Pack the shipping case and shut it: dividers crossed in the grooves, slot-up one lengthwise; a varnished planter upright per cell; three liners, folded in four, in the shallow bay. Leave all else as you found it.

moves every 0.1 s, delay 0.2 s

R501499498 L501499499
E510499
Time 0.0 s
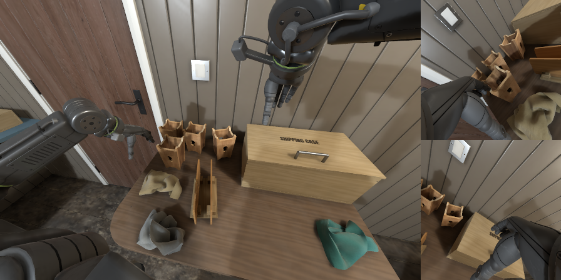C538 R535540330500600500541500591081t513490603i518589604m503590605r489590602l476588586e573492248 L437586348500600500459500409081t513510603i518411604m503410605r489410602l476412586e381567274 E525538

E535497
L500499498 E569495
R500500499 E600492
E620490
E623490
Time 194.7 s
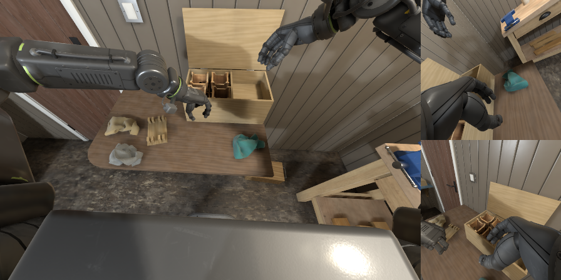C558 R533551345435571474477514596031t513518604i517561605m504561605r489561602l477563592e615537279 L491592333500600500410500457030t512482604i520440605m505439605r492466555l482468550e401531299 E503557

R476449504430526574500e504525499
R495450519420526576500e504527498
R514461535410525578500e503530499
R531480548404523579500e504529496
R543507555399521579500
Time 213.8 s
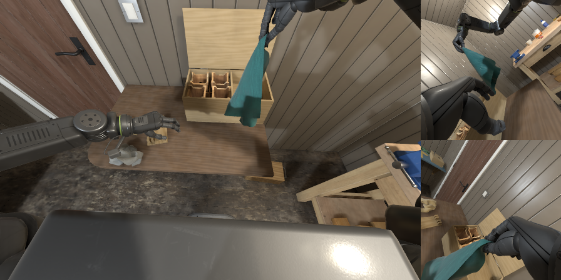C557 R531539342486597522449474582000t513537605i523541605m504541605r491536547l482535542e611535284 L467599321549584522418553478049t513492604i520430605m505430605r492466555l482468550e374555259 E503557

R493505502501507500500e495492503 L509497500505499505500
R493505503501508500500e494490503 L510497500505499506500
R492506503500508500500e493490504 L511497501505499506500
R491506504500508501500e492488504 L512496501506499507500
R491507504500509501500e490489506 L513496501506499507500
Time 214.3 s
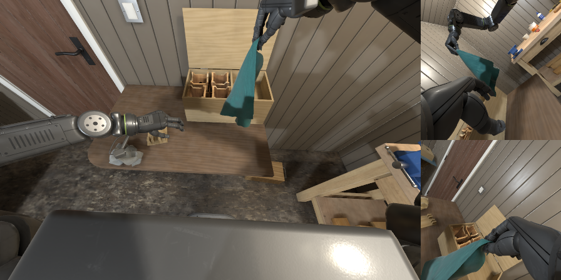C557 R528541344488596524457474586000t513537605i523541605m504541605r491536547l482535542e608531286 L470598321543586527415549480049t513492604i520430605m505430605r492466555l482468550e374553263 E503557

R491507504501510500500e490488506 L513496500506499508500e506488518
R490508504500510500500e488488507 L514497500507498508500e507490519
R490508504500510500500e486488508 L514496501507498508500
R490508505500510500500e485488508 L515495502508498509500
R489508505500510500500e485488508 L516495502508498509500
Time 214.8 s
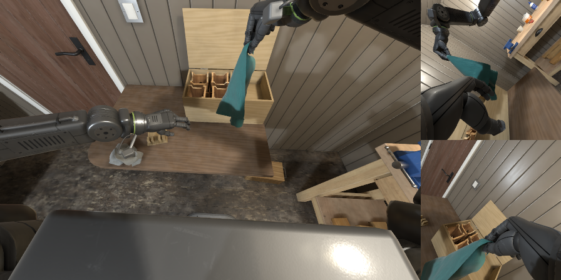C557 R524545346491597525470474592000t513537605i523541605m504541605r491536547l482535542e604526288 L476597322532588536410540482049t513492604i520430605m505430605r492466555l482468550e377550270 E503557

R489508505501510500500e483487508 L516495502508498509500
R489507504501511500500e483487508 L516495502508497508500
R490507504501511500500e482487508 L516496502508498508500
R490507504500510500500e481487508 L516496502508498509500
R490508505500510500500e481488508 L516496502508498509500
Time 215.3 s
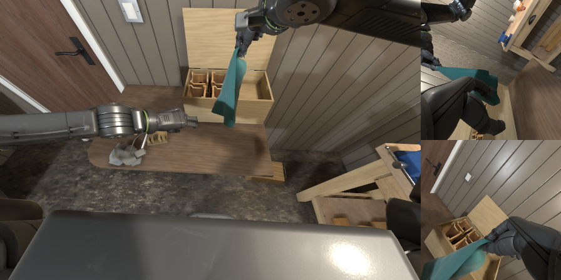C558 R520548349495596526483473595000t514537605i523541605m504541605r491536547l482535542e597521291 L481595324520587546406531483049t513492604i520430605m505430605r492466555l482468550e381551279 E503557

R490507505500510500500e480488507 L516496502508498509500
R490507504500509500500e480488506 L516496503508498509500
R491506503501509500500e480489506 L516496503508498509500
R492506503500508500500e481489505 L516496502508498509500
R492506503500508500500e481490505 L516496501508498509500
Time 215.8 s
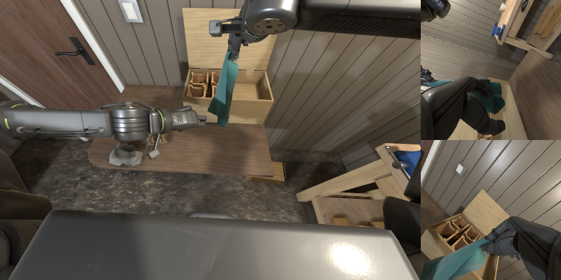C558 R515551351499596526498474596000t514537605i523541605m504541605r491536547l482535542e589515294 L488594326507582556403519484049t513492604i520430605m505430605r492466555l482468550e389550289 E503557

R493505503500507500500e482490503 L516496500508498509500
R493505503500507500500e482490503 L515496500507498508500
R494505502500506500500e483490502 L514496500507498508500
R495504502501506500500e484490501 L513496500507499508500
R495504502501506500500e485491501 L513497500506499507500
